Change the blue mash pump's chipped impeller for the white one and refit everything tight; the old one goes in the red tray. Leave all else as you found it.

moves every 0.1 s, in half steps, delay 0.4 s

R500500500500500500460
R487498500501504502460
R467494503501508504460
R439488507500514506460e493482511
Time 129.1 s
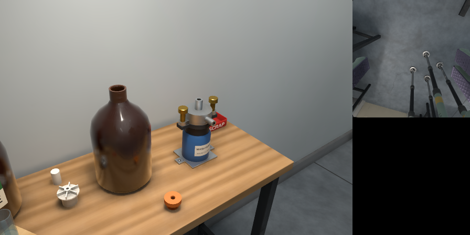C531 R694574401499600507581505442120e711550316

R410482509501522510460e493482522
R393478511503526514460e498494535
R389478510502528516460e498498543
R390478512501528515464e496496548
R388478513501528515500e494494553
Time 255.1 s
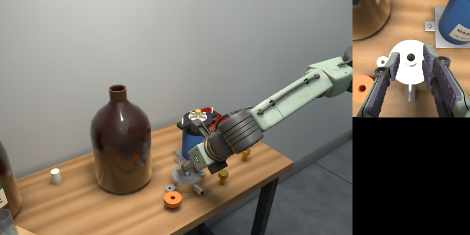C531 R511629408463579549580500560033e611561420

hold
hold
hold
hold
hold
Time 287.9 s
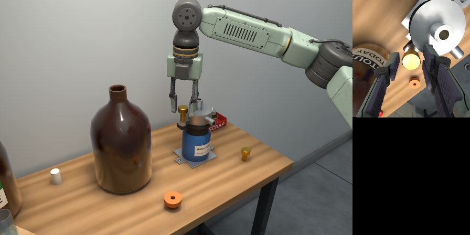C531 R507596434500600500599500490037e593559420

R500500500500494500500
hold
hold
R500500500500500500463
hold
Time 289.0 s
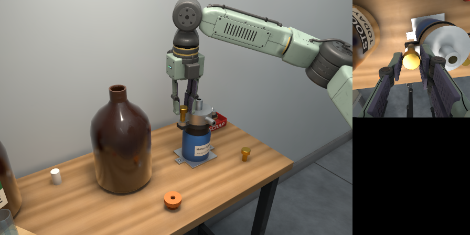C531 R506596434500600500589500545027e593558420

R502500499500526500500
R502500499500570500500e505486496
R502500499500600500500
R502500499500610500500e504480494
R500500500500614500500
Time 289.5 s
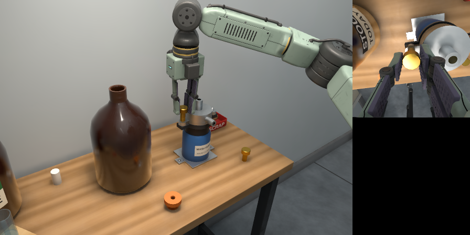C531 R506596434500600500589500545026e593558420

R500500500500614500500e504476492
R500500500500614500500
R502500499500614500500e506476492
R500500500500614500500
R500500500500614500500e505476490
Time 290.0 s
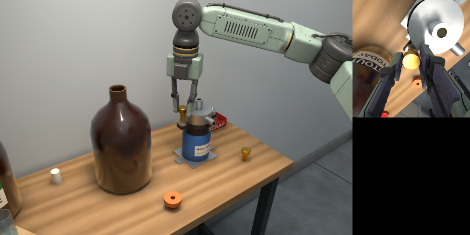C531 R507596434500600500593500463026e594554419

R500500500501612502500
R500500500501612502500e504498499
R500500500501614502500
R500500500500610500500e501504502
R500500500500614500500
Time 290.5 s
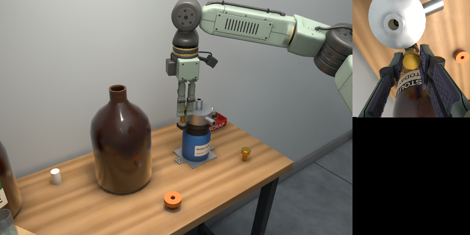C531 R507596434500600500514500401026e594548417

R500500500500612500500
R500500500501614502500e504502501
R500500500501614502500
R500500500500614500500
R500500500500612500500e501504502
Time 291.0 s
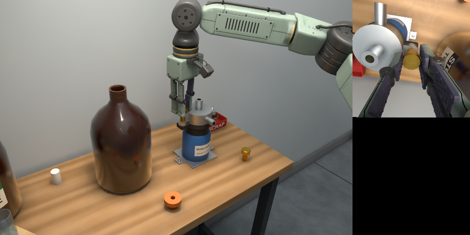C531 R507596434500600500422500437026e594548416

R500500500501610502500
R500500500501612502500e502500499
R501500502501612502500e501504502
R501500502500612500500
R501500502500592500500
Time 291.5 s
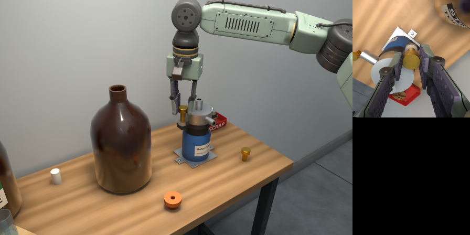C531 R507596434500600500407500537026e594547416

R500500500501554502500
R500500500501524502500
R501500502500508500500
hold
hold
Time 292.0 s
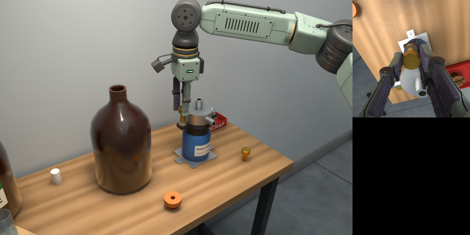C531 R506596434500600500478500598026e594547416

R501500502500500500511
hold
hold
hold
R499502498500492500500
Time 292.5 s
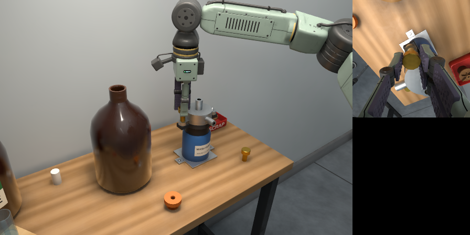C531 R506596434500600500489500599026e595547416

R499502498500454500500e501506502
R502500499500412500500
R500498500500390500500e499524509
R500500500500388500500
R500500500501390497500e496518506
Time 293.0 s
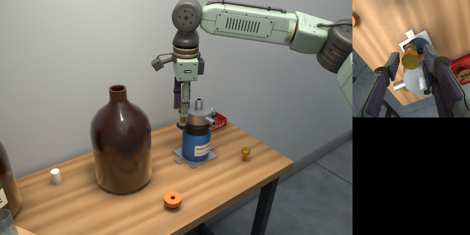C531 R507597434500600500483500599037e595547416

R500502500501388497500
R499500498500388500500e496518506
R500500500500386500500
R500500500500386500500e498516505
R498500501500386500500
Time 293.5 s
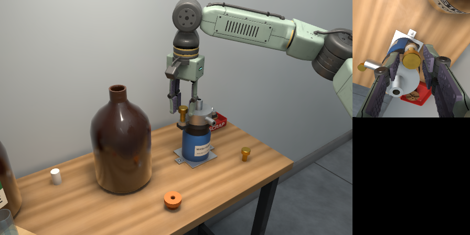C531 R507596434500600501408500540037e594552418

R500500500500388500500
R500500500500388500500e494506502
R500500500502386499500e501482496
R500498500502388499500
R500500500500388500500e499508503
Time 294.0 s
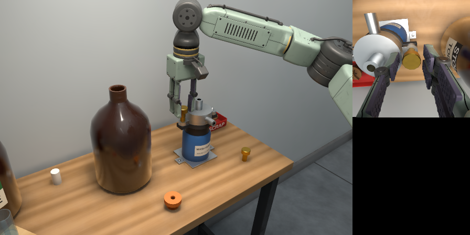C531 R507596434499600500420500440037e593557420

R500502500500388500500e499508503
R500502500502388499500e503488497
R500500500502388499500
R500498500500390500500e496504501
R500500500500386500500e496502501
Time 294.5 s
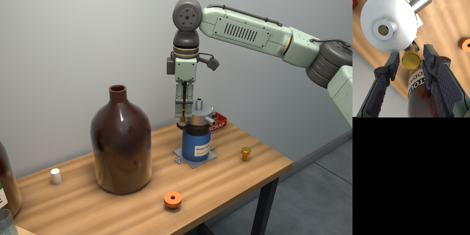C531 R507596434500600500511500401037e593558420

R500500500500386500500e501488497
R500500500500388500500e499492498
R500500500500388500500
R500500500500394500500e497514503
R500500500502432499500
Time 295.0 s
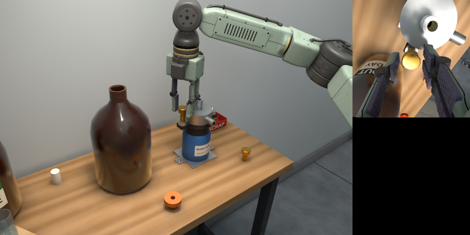C531 R507596434500600500592500460037e593558420

R500500500502470499500
R500500500500490500500
hold
hold
R500500500500502500463
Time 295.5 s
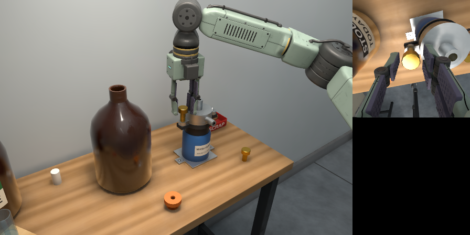C531 R507596434500600501592500540037e593559420

hold
R500500500500500500500
hold
hold
hold
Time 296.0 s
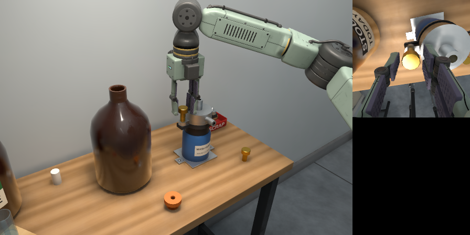C531 R507596434500600500591500542035e593559420

hold
hold
R502500499500508500500
R502500499500546500500
R502500499500588500500e503486497
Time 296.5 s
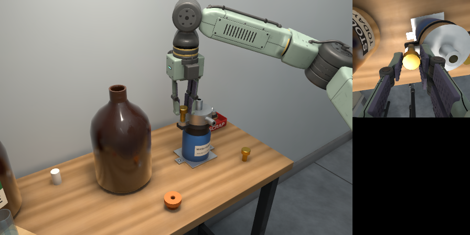C531 R506596434500600500591500542026e593559420

R502500499500608500500
R502500499500614500500e502480495
R502500499500616500500
R502500499500614500500e504480494
R500500500500614500500
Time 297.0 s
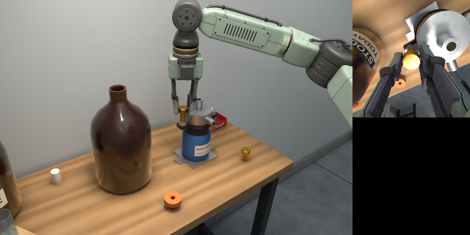C531 R506596434500600500600500501026e593558420

R500500500500614500500e506476492
R500500500501614502500
R500500500501612502500e506476492
R500500500500612500500
R500500500500610500500
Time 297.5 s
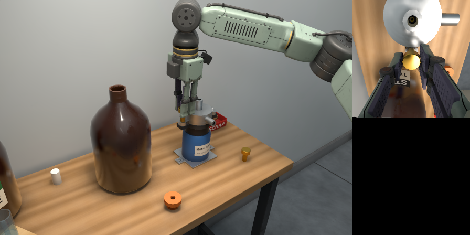C531 R507597434500600500551500414026e594553419

R500500500501614502500e502496499
R500500500501612502500
R500500500500612500500e502500499
R500500500500614500500
R500500500501614502500
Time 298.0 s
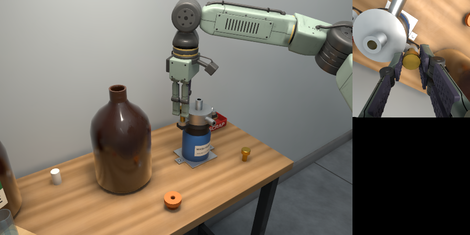C531 R507597434500600500451500413026e594548417

R500500500501610502500e501508504
R500500500501612502500
R500500500501614502500
R500500500501614502500e502500499
R501500502501612502500
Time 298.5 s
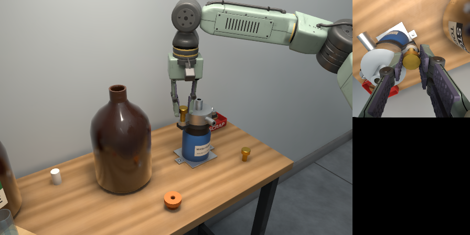C531 R507597434500600500400500498026e595547416

R501500502501612502500
R501500502501608502500
R501500502500572500500
R500500500500530500500
R500500500500510500500
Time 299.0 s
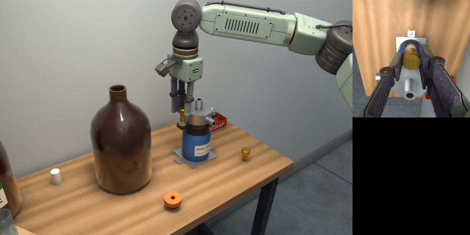C531 R506597434500600500447500585026e594548416

hold
hold
R500500500500502500518
hold
hold
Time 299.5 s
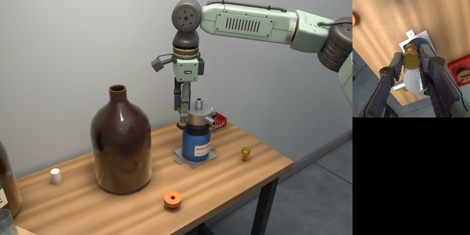C531 R507597434500600500486500599026e595546415

hold
R500500500
hold
R500498500
R500484500500494500500e499490496
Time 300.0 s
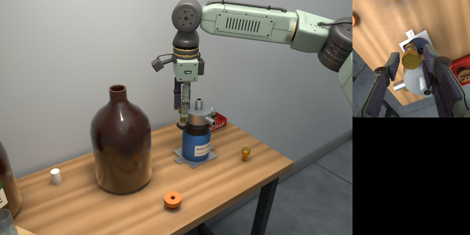C531 R507597434500600500487500599041e595546415

R504466499500484500500e500482494
R518450496500474500500e514480491
R538444495500468500500
R565458492500462500500
R584480491500460500500
R593508494499460498500e589510498
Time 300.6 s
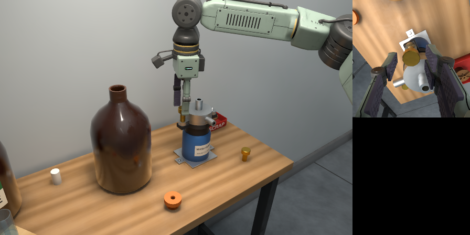C531 R507593434500600500482500598044e595544415

R590528497499462498500e589520498
R587548501499462498500e587534499
R578558504497462499500e577544500
R570568507497462499500e568548499
R564574507499460498500
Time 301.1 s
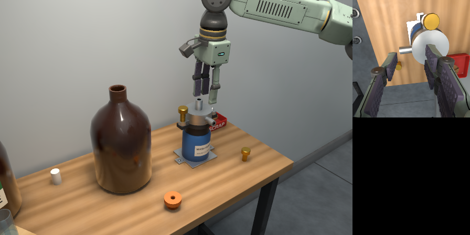C531 R522585432499600501453499588044e611542413

R557580510499460498500
R549582512500462500500
R541584513500464500500e541554496
R534580511500464500500e530546496
R522566509499472498500e520534497
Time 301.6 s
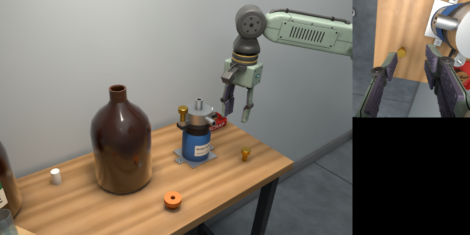C531 R545601433500600500422499563044e632554413

R513544506500482500500
R505520502
R502504499502498499500
R500500500
hold
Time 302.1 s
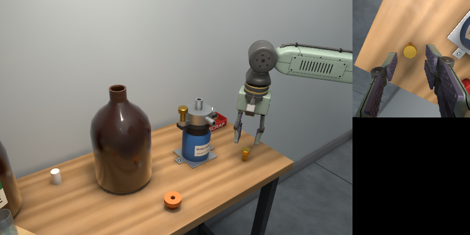C531 R555622436500600500406500534044e642567412

hold
hold
R498514501498498501500
R498530501498496501500
R498536501500496500500
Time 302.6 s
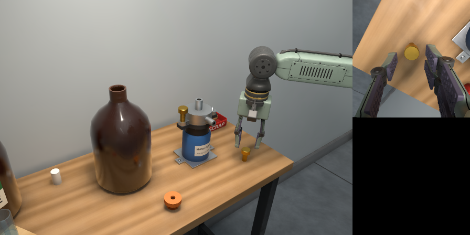C531 R556625436500600501405500531044e643569412

R500530500
R500516500
hold
hold
R500500500500500500460
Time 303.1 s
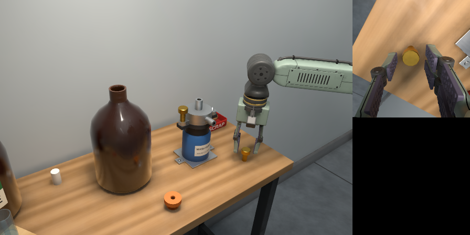C531 R556631436500600500404500528044e643572412

R500500500500500500460
R500500500500500500460
R500500500500500500461
hold
hold
hold
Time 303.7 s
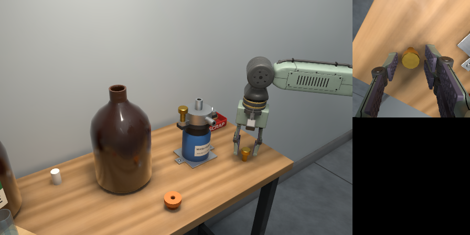C531 R556632436500600500404500528040e643573413

hold
hold
hold
R500486500500492500500
R498472501500484500500
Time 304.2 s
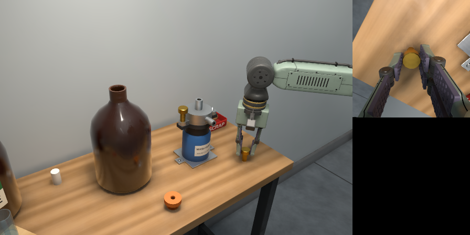C531 R556632436500600500404500528027e643573413

R495452504500474500500
R489438506500466500500e484470504
R482430509500462500500e477466506
R478432510499460498500e469468509
R475436513499462498500e465472510
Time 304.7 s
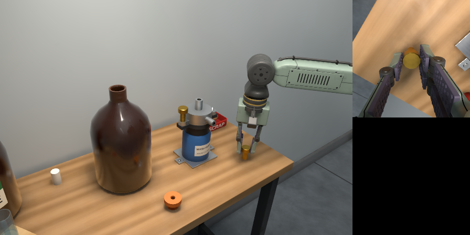C531 R556630436500600500403500523026e643572412

R472438516500462500500e464476511
R467438516501462502500e461474510
R467440516500462500500
R464440519500460500500
R462444520500460500500e453462504
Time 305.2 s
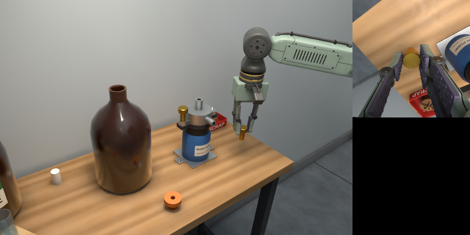C531 R551612439500600500401500489026e637564414

R459450521502462499500e451452499
R453452523503462501500e446464502
R451472524501462502500e443486508
R453492523500464500500
R468508518502472499500
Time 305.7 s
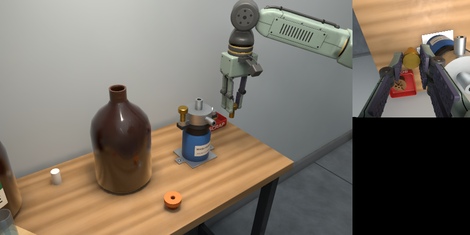C531 R542596444500600499411500454026e625557417

R482516509502482499500
R495512504501492502500
hold
hold
hold
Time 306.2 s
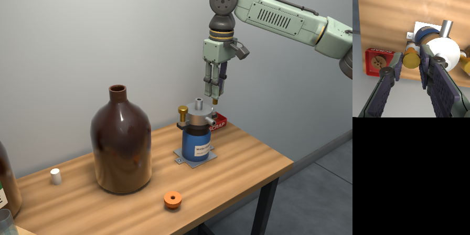C531 R530590450501600499431500428026e611553418

R502502499
R502504499
R502510499
R500514500
R500514500
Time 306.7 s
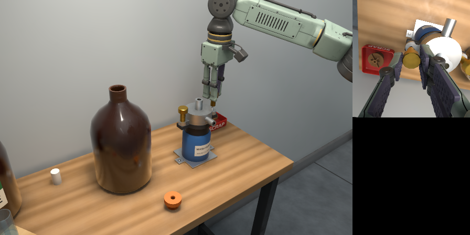C531 R529592450500600500434500425026e611555419

R500512500499508498500
R502506499499546498500e501492497
R502502499499588498500
R502502499499608498500e502480493
R502502499500612500500
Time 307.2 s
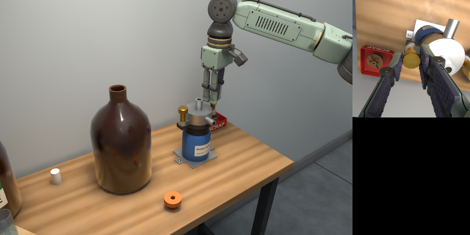C531 R529595450499600500433500426026e611556419

R502502499500612500500e503474490
R502502499499612498500
R502502499499612498500e499478492
R502502499500612500500e500474489
R502502499500612500500e499488496
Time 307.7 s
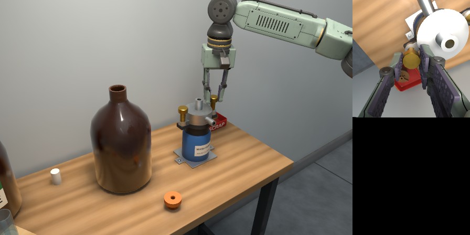C531 R529595450500600500400500500026e612553418

R502500499499614498500
R502500499499608498500
R502500499500598500500
R502500499500558500500
R502500499500524500500
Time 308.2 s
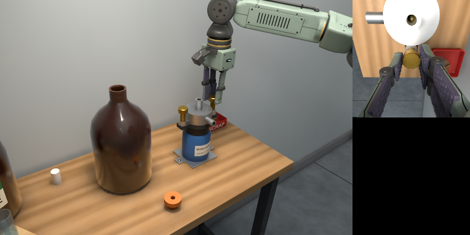C531 R529595450500600500449500586026e612547416

hold
hold
R502500499499500498511
hold
R500500500
